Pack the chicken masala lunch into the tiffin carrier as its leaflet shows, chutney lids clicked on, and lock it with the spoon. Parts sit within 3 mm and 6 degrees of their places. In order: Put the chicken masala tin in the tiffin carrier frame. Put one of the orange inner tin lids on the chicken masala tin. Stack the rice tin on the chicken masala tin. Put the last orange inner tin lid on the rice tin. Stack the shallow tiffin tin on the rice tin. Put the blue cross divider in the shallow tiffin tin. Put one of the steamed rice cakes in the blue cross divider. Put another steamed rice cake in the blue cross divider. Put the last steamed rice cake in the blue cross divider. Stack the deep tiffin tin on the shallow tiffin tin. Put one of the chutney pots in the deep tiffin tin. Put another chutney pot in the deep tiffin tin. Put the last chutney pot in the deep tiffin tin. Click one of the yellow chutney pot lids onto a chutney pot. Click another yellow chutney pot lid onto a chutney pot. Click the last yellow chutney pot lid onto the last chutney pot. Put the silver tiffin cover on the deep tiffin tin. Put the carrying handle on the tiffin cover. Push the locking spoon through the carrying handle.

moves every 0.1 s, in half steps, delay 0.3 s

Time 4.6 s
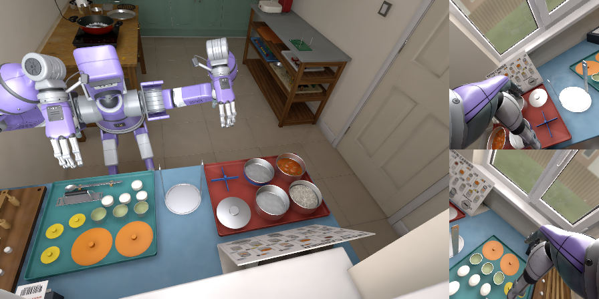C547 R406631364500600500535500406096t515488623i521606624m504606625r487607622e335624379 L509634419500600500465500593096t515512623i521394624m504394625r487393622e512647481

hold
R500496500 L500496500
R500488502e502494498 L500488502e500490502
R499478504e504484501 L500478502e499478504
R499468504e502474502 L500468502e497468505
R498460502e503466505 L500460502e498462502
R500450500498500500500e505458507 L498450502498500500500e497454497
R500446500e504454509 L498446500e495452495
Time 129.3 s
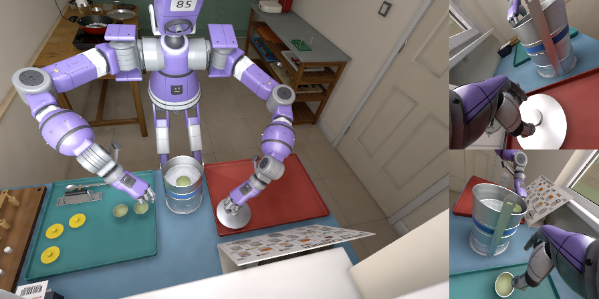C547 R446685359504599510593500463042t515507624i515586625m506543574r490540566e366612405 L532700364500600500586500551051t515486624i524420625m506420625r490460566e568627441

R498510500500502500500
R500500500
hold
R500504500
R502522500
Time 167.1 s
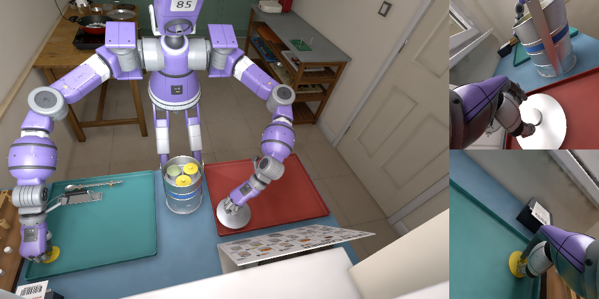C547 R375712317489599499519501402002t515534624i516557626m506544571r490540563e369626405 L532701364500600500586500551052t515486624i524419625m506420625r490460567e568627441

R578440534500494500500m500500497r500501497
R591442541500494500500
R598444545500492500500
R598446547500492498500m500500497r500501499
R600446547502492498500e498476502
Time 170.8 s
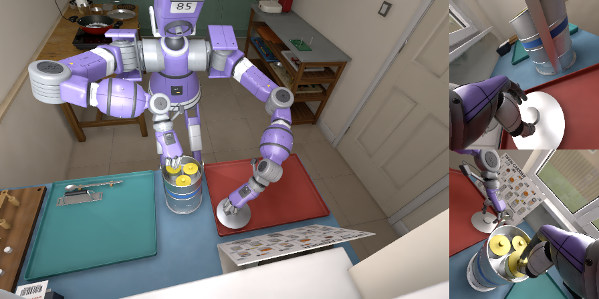C547 R470665381491599495552500414002t516534624i517557626m506545563r490543556e389596393 L531704364500600500585500552051t515486624i524420625m506420625r490460567e568630440

R500520502e502508498 Li500504500m500505500
R500526502e507506497 Lt500497500i500504500m500505500
R500526502t501517494i502483493e507510497 Lt500501500i500504500m500499500
R498528502e505512497 Li500504500m500499500
Re500516498 Lt500499500i500499500m500501500
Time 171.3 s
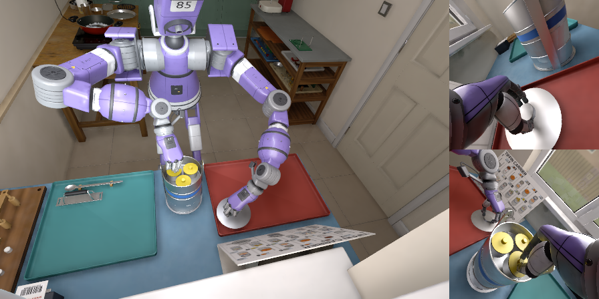C547 R471670381492599494551499414002t516534624i517557626m506545563r490543556e390600392 L531710364500600500585500552037t515480624i524427625m506428625r490460567e566633440

R498526502 Lt501490499i500502500m500506499r500500498
R498516502 Lt501486498i499504499m500507498r500500497
R497506503 Lt501486498i499506499m500507498r500500497
R495500503 Lt501484496i499507498m499508497r500500497
R495496503t501513496i502487495 Lt501482496i499508498m499509497r500500497
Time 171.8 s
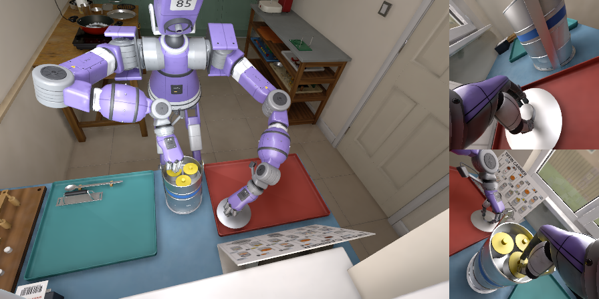C547 R471670381492599494551499414003t515533624i516556625m506545563r490543556e391599392 L531710364500600500585500552035t515480624i524429625m506429625r490460566e565633440

Rt501504499i501496499 Lt501481495i499509498m499510497r500500497
R498498500t500499500i500501500 Lt501481495m500510497r500500497
R500500500t501499500i500501500 Lt502480495r500499497
Rt500498500i499501500
Rt500498500i499502500 Lt501480495r500499498
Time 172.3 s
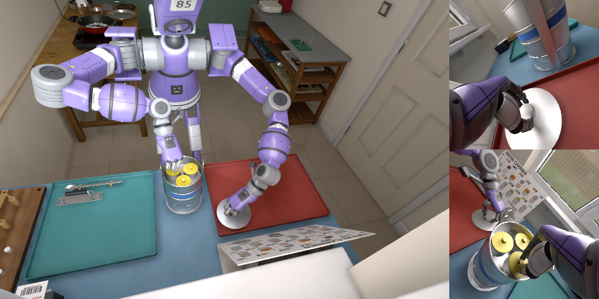C547 R470670381491599495551500414004t514532624i516557626m506545563r490543556e390599392 L531710364500600500585500552032t515478624i524430625m506430625r490460561e566633440

R500500500t500495500i499506500m500500502r500499502
Rt500497500i499507500m500501504r500499505 Lr500499498
Rt501499500m500500505r500499505
R500498500m500498507r500499506 L500496500
R498478500t501495500i500506500r500499505 L498474500
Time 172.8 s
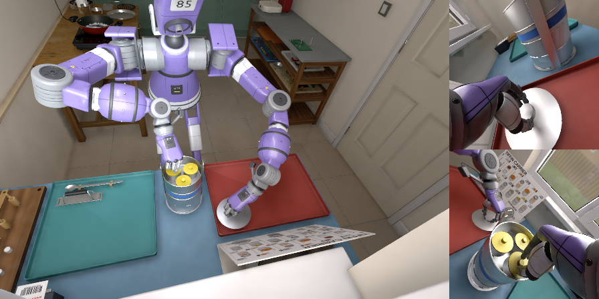C547 R470670381491599495551500414011t514528624i515562626m507545564r490542557e390599392 L531710364500600500585500552032t515478624i524430625m506430625r490458557e565633440

R496454499i500506500m500499504r500499504e488466508 L494448499500496500500
R483434492500502498500 L481418494500490500500
R466430486500506498500m500500502 L467402490500484500500e520438501
R444436477502508498500r500500501 L455392481500478500500e515430497
R428452473502508498500 L447394480500476500500e505432489
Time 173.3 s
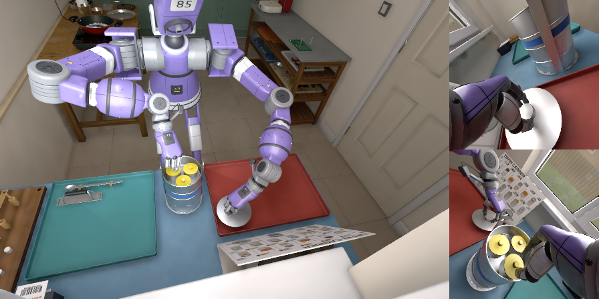C547 R470664381491599495551500414019t515523624i515570626m507543572r490540565e389596393 L530703363500600500584500554032t515478624i524430625m506430625r490458556e567630440

R415478470502510498500 L446396475500474500500e494434482
R404502470500510498500 L445396473500474500500e486432478
R398522470500510498500 L444396475502474502500e483436478
R397536474500508498500 L443398481502474502500e480438479
R400544481500508498500 L441402497500472500500e481436485
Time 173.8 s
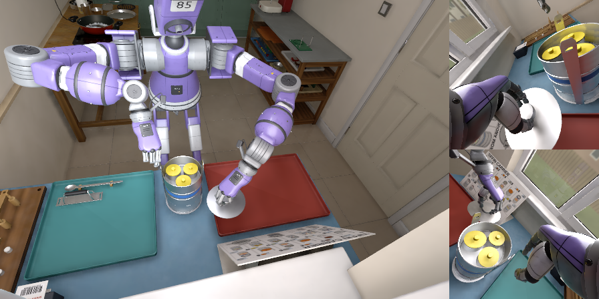C547 R453652375493600497545500411020t515522624i515571626m507543574r490540566e372591402 L519677359501600500572500569032t515478624i524430625m506430625r490458556e570614439

R399548485500508498500 L436404512500470500500e480430489
R397550491500510498500 L430420537500470500500e484428500
R397550495500510498500 L427436557500470500500
R396548499501508496500 L427452576500472500500
R397546503501508496500 L429466586500472500500
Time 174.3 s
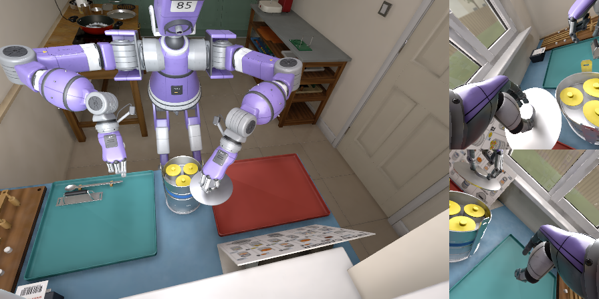C547 R427662370495600498538500408020t515522624i515572626m507543574r490540566e352601420 L503652357500600500553500585032t515478624i524430625m506430625r490458556e565597434

R399544503500508498500 L432484593502472502500
R399544503500510498500 L433498594502472502500e472468487
R397546501500510498500 L442518585502474500500e464474477
R399548502500508498500e488518563 L453532571502476500500e458488470
R405552501500508498500e491516549 L467550546502478500500e461506464
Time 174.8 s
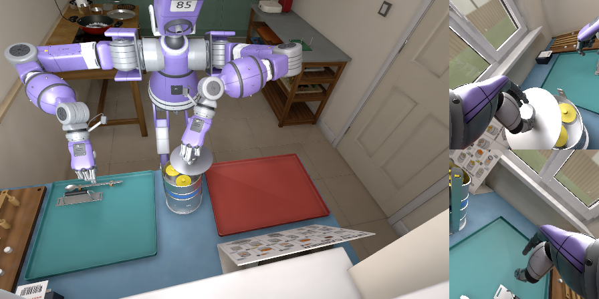C547 R401674370498600499531500405020t515522624i515572626m507543574r490540566e340610442 L485643378500600500531501595032t515478624i524430625m506430625r490458556e561584435

R418554500500508498500e497514532 L481560520502480500500
R438552500e499506514 L494558501502484500500
R463540500500504500500e500498498 L500548492500490500500
R485524501 L505532489500494500500
L504520491500496500500
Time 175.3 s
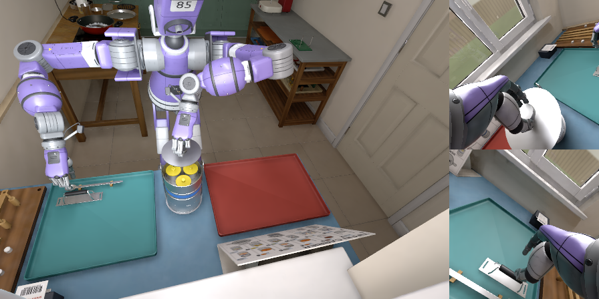C547 R377687370500600500524500403020t515522624i515572626m507543574r490540566e337614456 L476654391500600500511500599032t515478624i524430625m506430625r490458556e552582428

L501510494
hold
hold
Lt500481495r500499500
hold
